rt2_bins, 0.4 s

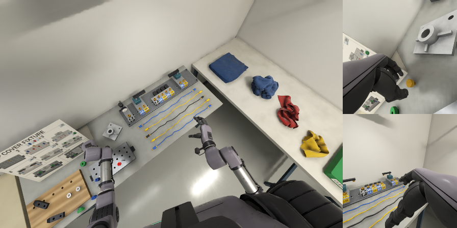R 342 -197 1090, 57 32 -75, 75 -57 33, 96, tips 15 -12 123, 26 105 124, 5 106 125, -16 106 122, -40 102 103. L 441 487 910, -14 37 -92, -94 -34 0, 36, tips 15 -21 125, 23 -72 126, 5 -72 126, -11 -40 66, -27 -38 59. Base. Camera 213 -17 1765, 35 -11 -93, -30 -95 0

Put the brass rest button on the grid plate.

0 128 128 128 128 128 128 0 128 128 128 128 128 128 128 128 128 128 128 128 128 128 128 128 128 117 128 128 128 160 128 127 128 128 128 128 128 128 128 128 128 128 128 128 128 128 128 128
